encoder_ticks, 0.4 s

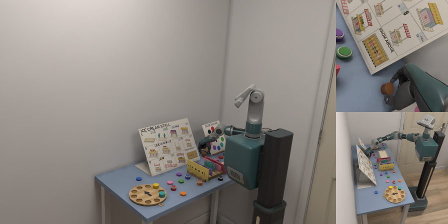R joints 66 52 -70 85 69 -51 -4, 649 -236 32, 8 -13 -99, 83 55 0, 20, tips 14 23 124, 15 70 126, 7 44 65, -10 42 58, -22 41 53. Torso joints 627. Base. Camera -871 1117 910, 79 -54 -28, -55 -83 4
2796,2643,1248,3015,2833,1462,2005,20,14,23,124,15,70,126,7,44,65,-10,42,58,-22,41,53,627,0,0,2048

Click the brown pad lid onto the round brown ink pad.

2787,2697,1261,3076,2842,1454,2012,27,15,18,124,15,76,126,6,44,72,-10,42,62,-21,39,57,627,0,0,2048
